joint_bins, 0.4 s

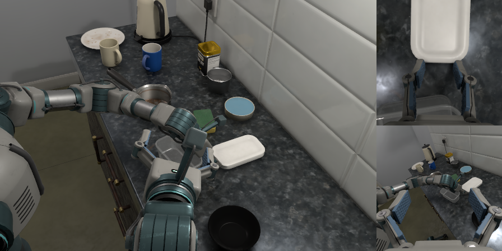R joints 66 52 -8 122 -68 71 15, 406 -170 444, 35 91 -21, 88 -40 -27, 96. L joints 67 29 -65 96 -141 89 63, 618 132 28, 50 6 -86, 12 -99 0, 49. Torso joints 308. Camera 272 -591 890, 25 70 -67, 95 -32 2

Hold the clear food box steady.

127 127 127 128 127 128 127 255 133 128 131 131 133 135 127 114 128
